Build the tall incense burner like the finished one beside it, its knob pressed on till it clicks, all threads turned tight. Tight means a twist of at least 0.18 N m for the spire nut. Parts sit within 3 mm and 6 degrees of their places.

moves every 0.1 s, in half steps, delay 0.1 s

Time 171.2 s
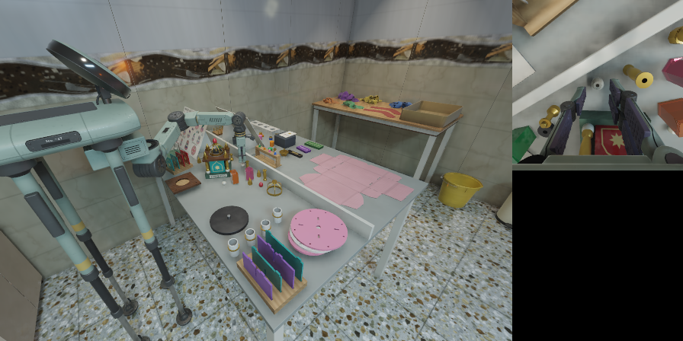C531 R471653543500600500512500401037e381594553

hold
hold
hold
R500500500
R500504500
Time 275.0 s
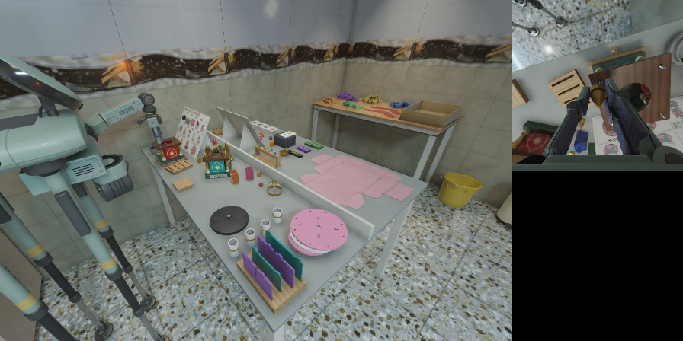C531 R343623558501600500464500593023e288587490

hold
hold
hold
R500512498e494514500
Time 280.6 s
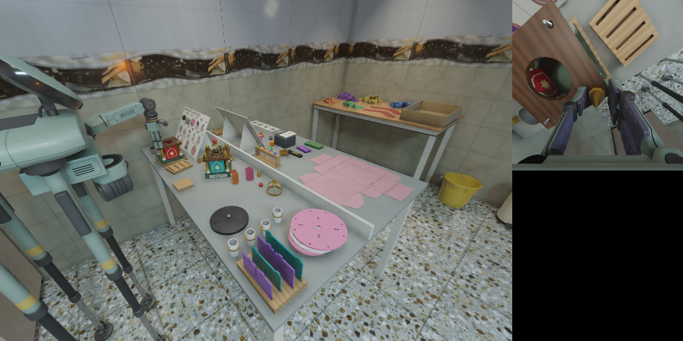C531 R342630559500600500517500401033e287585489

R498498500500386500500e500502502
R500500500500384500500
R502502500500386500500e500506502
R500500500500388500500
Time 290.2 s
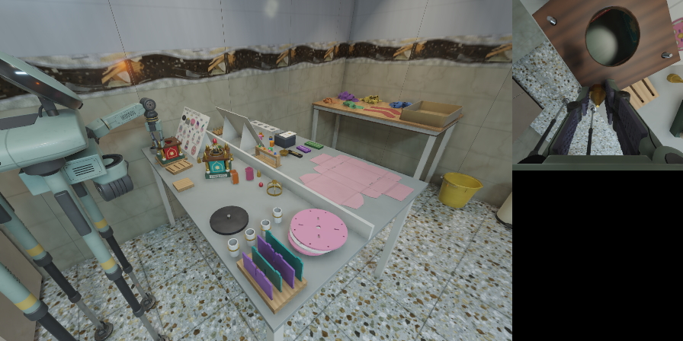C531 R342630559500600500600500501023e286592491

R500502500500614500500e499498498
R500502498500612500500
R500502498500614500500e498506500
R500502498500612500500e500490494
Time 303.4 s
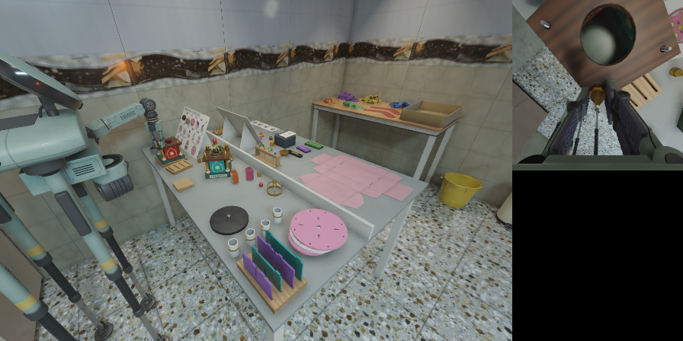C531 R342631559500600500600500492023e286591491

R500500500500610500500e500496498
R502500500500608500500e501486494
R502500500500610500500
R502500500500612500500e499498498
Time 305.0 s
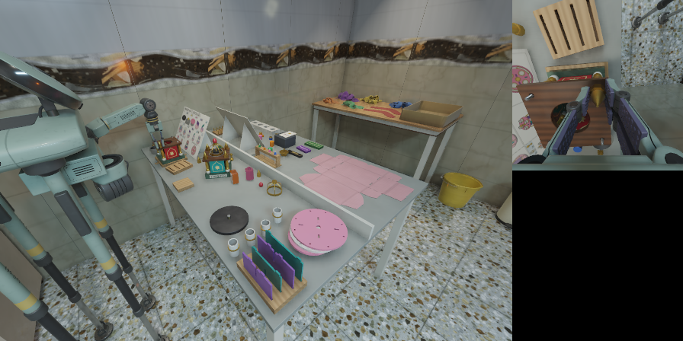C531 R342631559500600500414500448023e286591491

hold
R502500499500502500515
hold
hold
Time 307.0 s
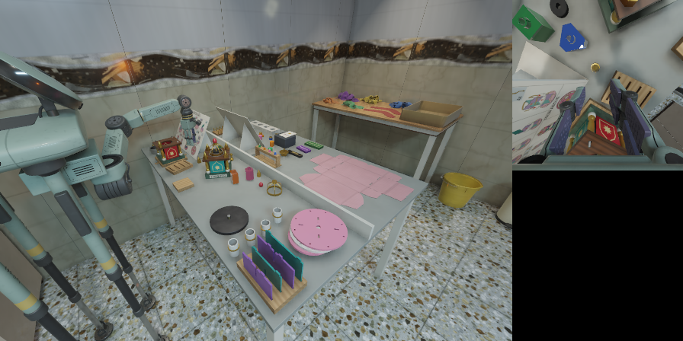C531 R395631562500600500471500404039e321585510

R512580501
R502556500
R498532500502500500500
hold
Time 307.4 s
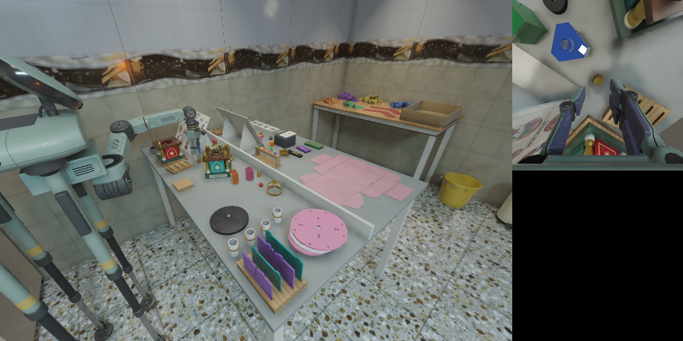C531 R398646562500600500475500403039e322592513

R500500500500500500500
hold
R500502500
R500524500500498500500
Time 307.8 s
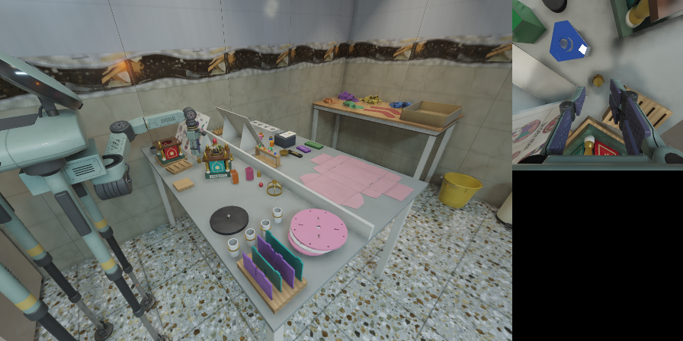C531 R398647562500600500475500403039e322593513

R500552498500496500500
R500562498
R500556500
R500540500
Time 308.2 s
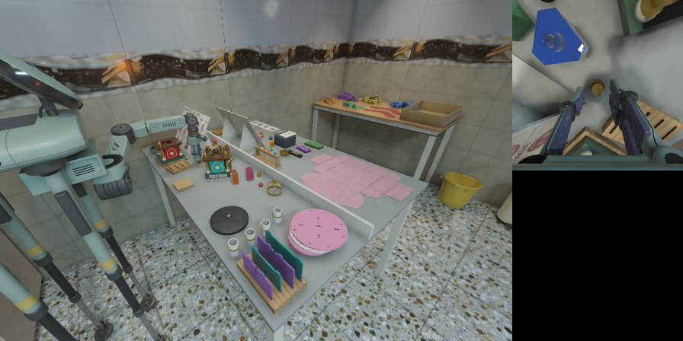C531 R398657562500600500476500403039e321597514

R500524500500500500475
R500510500
R500506500
hold
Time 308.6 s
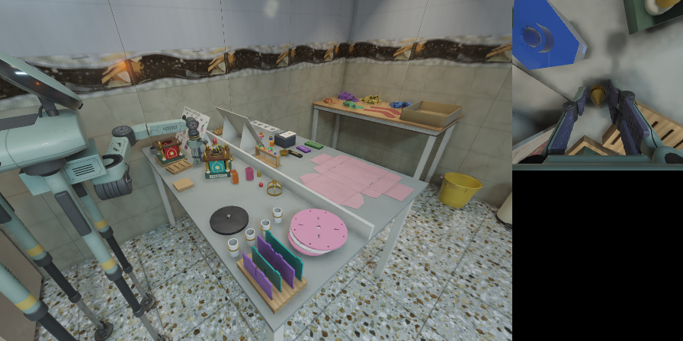C531 R398662562500600500476500403029e321600514

hold
hold
hold
hold
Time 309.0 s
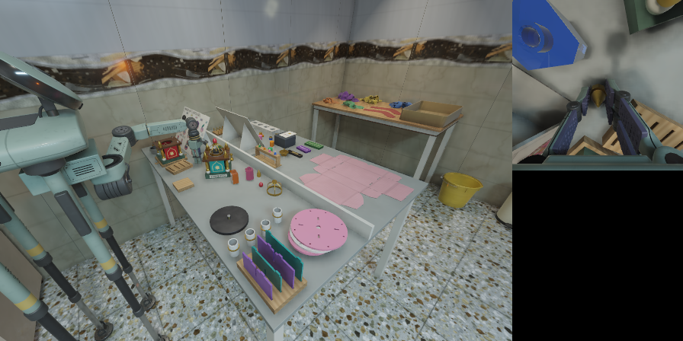C531 R398662562500600500476500403024e320600514

R498502500
hold
hold
hold
R500452500
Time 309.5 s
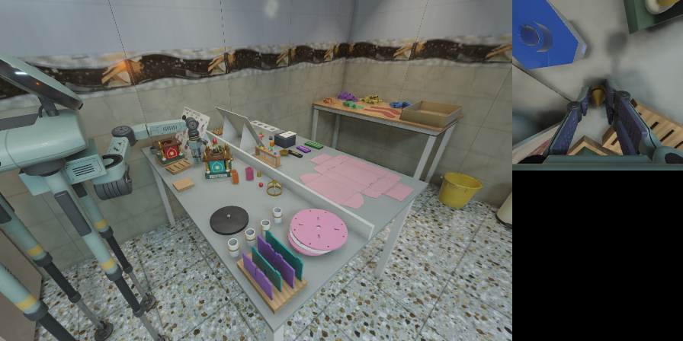C531 R398662562500600500476500403023e320600514

R500402500500498500500
R500382500500496500500
R498398501500490500500
R493424504500476500500
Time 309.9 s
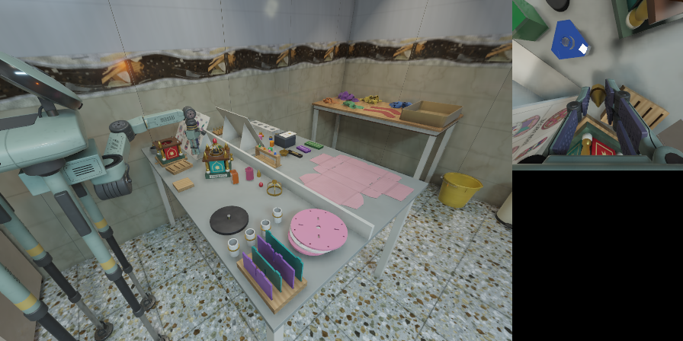C531 R397643562500600500479500402023e322592513

R488448505500460500500
R484472506500448500500
R482484508500440500500
R482490508498438500500
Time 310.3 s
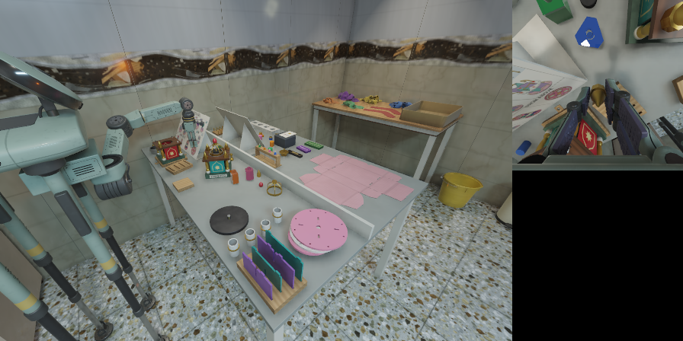C531 R394633563500600500511500401023e322585510

R479492509500436500500
R479492509500436500500e491496496
R480490507500436500500e490506499
R482490508500438500500
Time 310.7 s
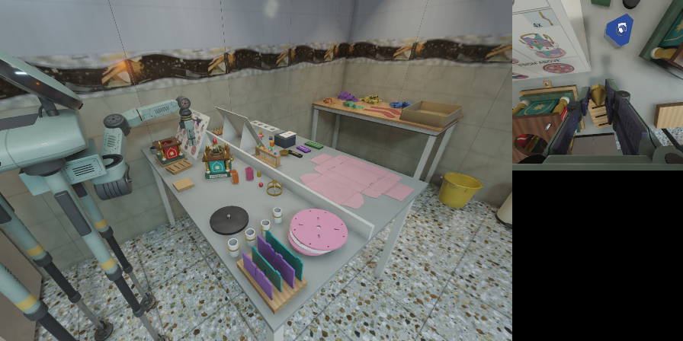C531 R390631565500600500555500417023e321583509

R480492507500436500500
R480490507500436500500
R480492507500436500500
R482490508500438500500e492508500
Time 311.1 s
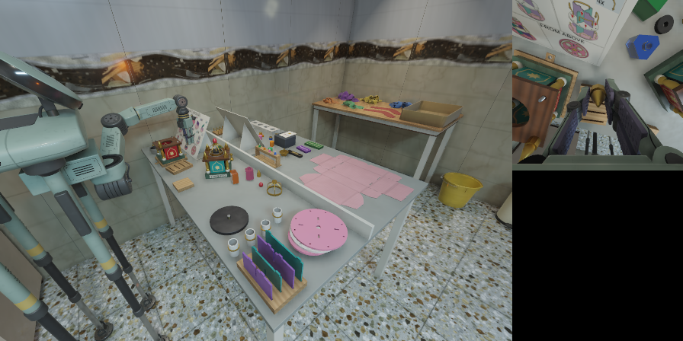C531 R386629567500600500588500452023e319582507

R482490508500438500500e491512502
R482492508498438501500
R482490508498436501500e497500497
R482490508500436500500e491510502
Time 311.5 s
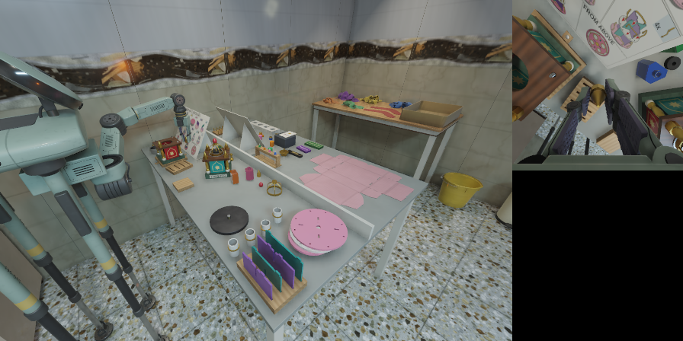C531 R382627568500600499600500497023e317582507

R479492509500434500500
R480492507500436500500
R480490507500436500500e495500497
R482490508500436500500e494510500
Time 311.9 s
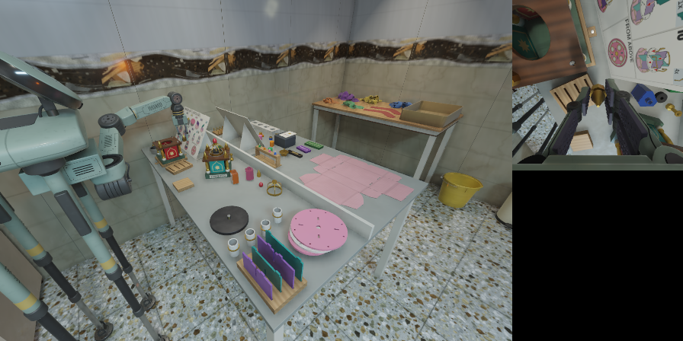C531 R377625570500600500590500544023e316582507

R481492510500436502500e496504499
R480490507500436502500e497496497
R480490507500436500500e494506500
R480490507500438500500e494508500
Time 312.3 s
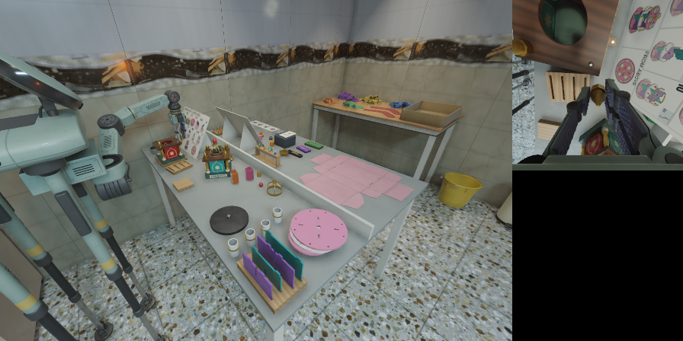C531 R373623572500600500559500581023e315582506

R482492508500438500500
R482490508500438500500
R482490508500438500500e496500499
R480490507500436502500e495510503
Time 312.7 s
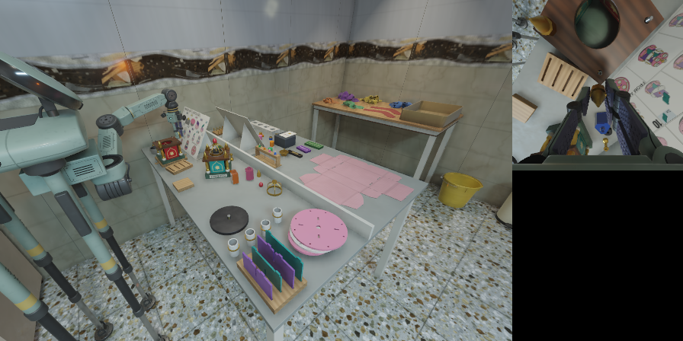C531 R369621574500600500515500599023e314582506

R482494508500438502500e498504501
R484504506500446500500
R486514505500456500500
R491522504500472500500
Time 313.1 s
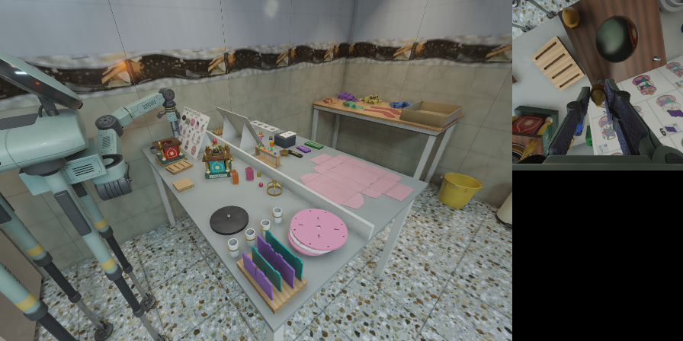C531 R365621575500600500472500596023e313583506

R495524503500484500500
hold
R500504500
hold
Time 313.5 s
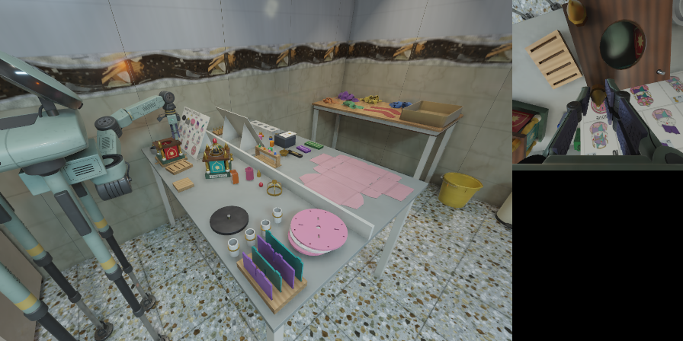C531 R364625576500600499462500592023e311585506

hold
R500510500
R500520500
R500522500
R500516500
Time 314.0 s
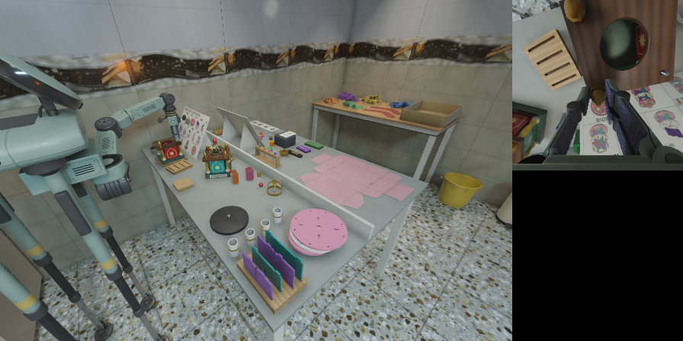C531 R364628576500600500462500593023e310585506

R500510500
R500506500500508500500
R500502500500546500500
R500504500500588500500
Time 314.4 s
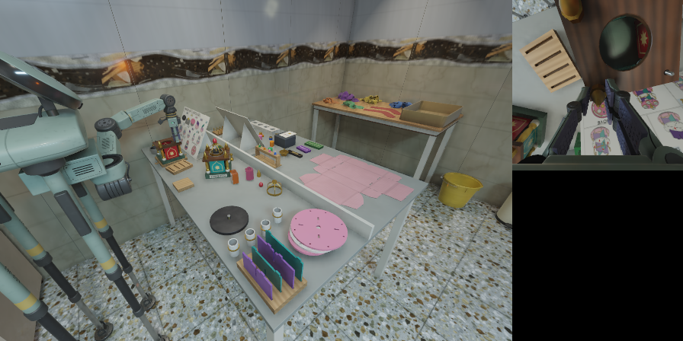C531 R364629575500600500468500595023e310587506

R500504500500610500500
R500504500500612500500
R500504500500612500500
R500504500500614500500
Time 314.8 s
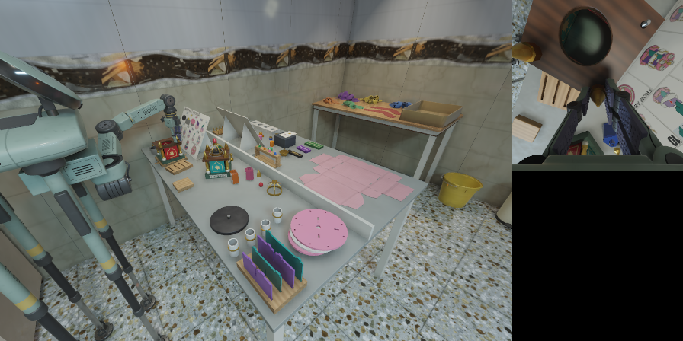C531 R364630576500600500545500589023e310589507

R500504500500616500500
R500504500500616500500
R500504500500616500500
R500504500500612500500
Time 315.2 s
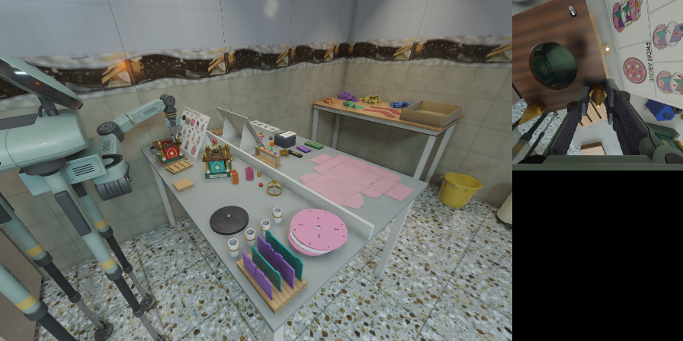C531 R364630576499600500597501526023e309592508

R500504500500614500500e497498497
R500504500500614500500
R500504500500614500500
R500504500500614500500
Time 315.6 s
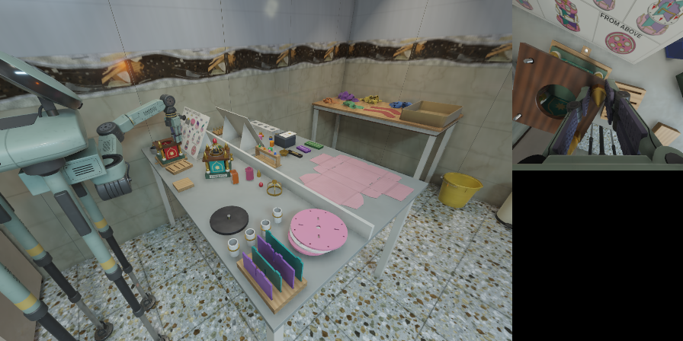C531 R364630576500600501583501444023e309592508

R500504500500614500500e498502500
R500504500500614500500e499490496
R500504500500612500500
R500504500500612500500
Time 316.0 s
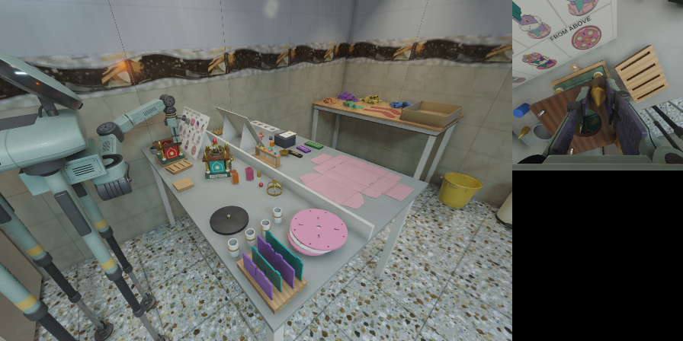C531 R364630576500600500513500401023e309593508

R500504500500614500500
R500504500500614500500e499498498
R500504500500616500500e498488493
R500504500500614500500
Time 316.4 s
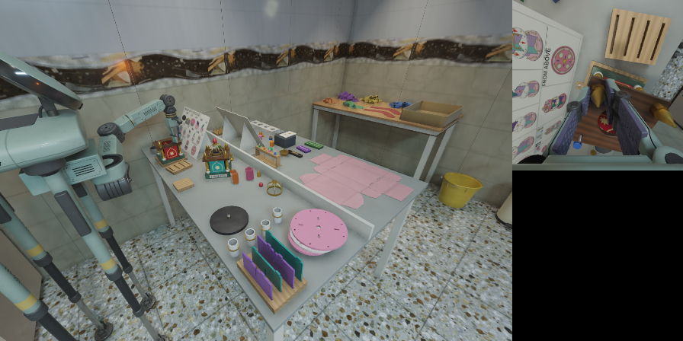C531 R365630576501600500435500424023e309593508

R500504500500614500500
R500504500500614500500
R498504500500612500500
R498504500500606500500
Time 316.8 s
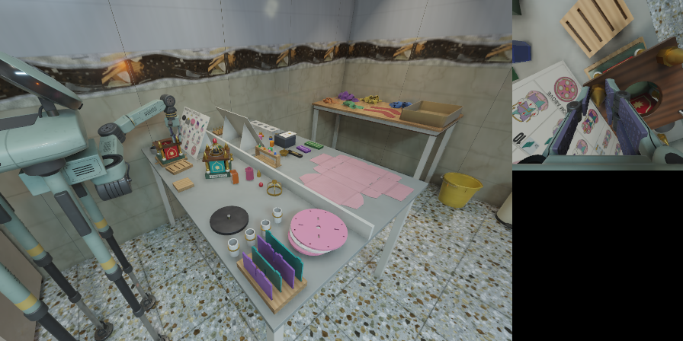C531 R365630576500600499400500498023e310594509

R500504500500568500500
hold
hold
hold
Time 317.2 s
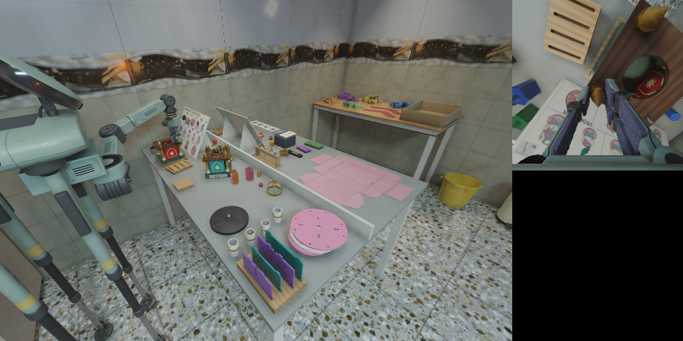C531 R365630576500600499407500537023e310595509

R500500500
hold
hold
hold
R500500500500500500510
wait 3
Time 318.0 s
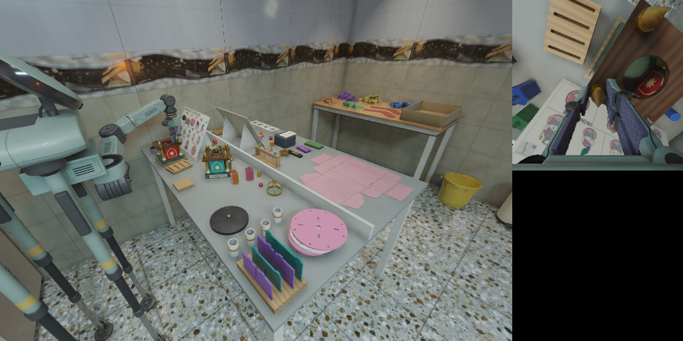C531 R365630576500600499407500537030e310595509

hold
hold
R500502500500482500500e498484493
R500502500500440500500e497472489
R498502500500402500500
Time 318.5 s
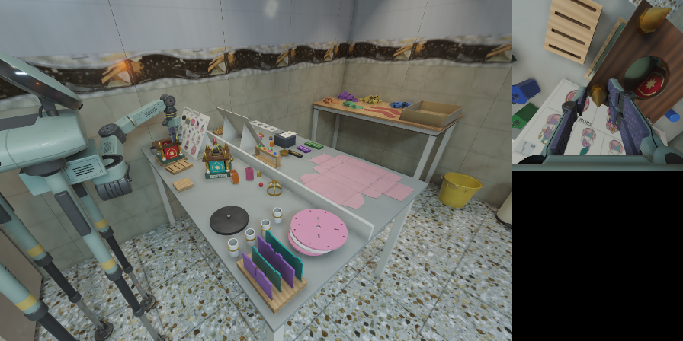C531 R365630576500600499405500533033e310594509

R498502500500386500500
R500500502500386500500
R500498500500386500500
R500500500500386500500
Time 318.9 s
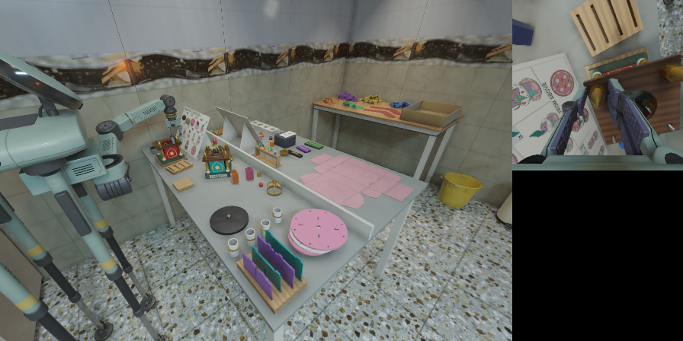C531 R364630576500600499410500457033e309590507

R500500500500386500500
R500500500500388500500
R500500500500388500500
R500500500500386500500
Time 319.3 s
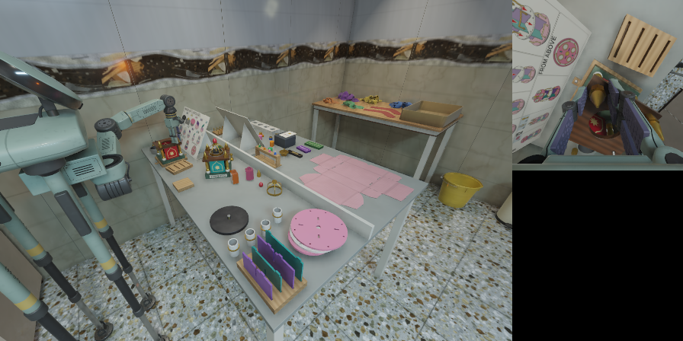C531 R364630576500600500473500404033e310587506

R500500500500386500500
R500500500500386500500e502494499
R500498500500386500500
R500500500500386500500e499510504
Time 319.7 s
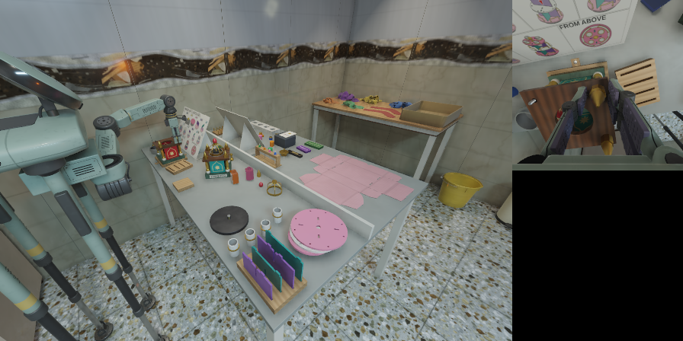C531 R364630576500600500555500416033e310584505

R500500500500388500500
R500502500500388500500
R500498500500386500500e500504502
R500500500500388500500
